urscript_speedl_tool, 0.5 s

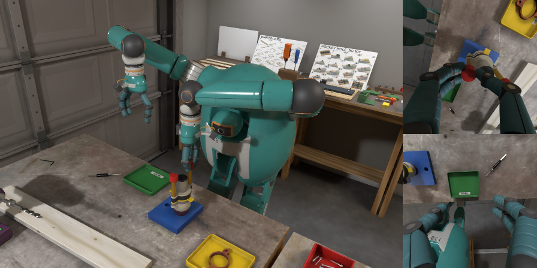R -202 450 1005, 0 100 0, -82 0 57, 79, tips 0 -49 145, 12 48 146, -12 48 147. L -13 536 836, 0 100 0, -26 0 -96, 15, tips 0 17 145, 12 -16 147, -12 -16 146. Base. Camera 721, 2 45 89, 100 -4 0

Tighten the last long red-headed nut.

speedl(in_tool([0.000, 0.000, 0.000, 0.00, 0.00, 0.00]), a=5) # right
rq_move(93) # right
set_thumb([0.000, 0.000, 0.000]) # right
set_index([0.000, 0.000, 0.000]) # right
set_middle([0.000, 0.000, 0.000]) # right
speedl(in_tool([-0.002, -0.002, 0.000, 0.00, 0.00, 2.21]), a=5) # left
rq_move(255) # left
set_thumb([0.000, -0.004, -0.004]) # left
set_index([0.000, 0.004, -0.004]) # left
set_middle([0.000, 0.004, -0.002]) # left
set_base([0.000, 0.000, 0.000])
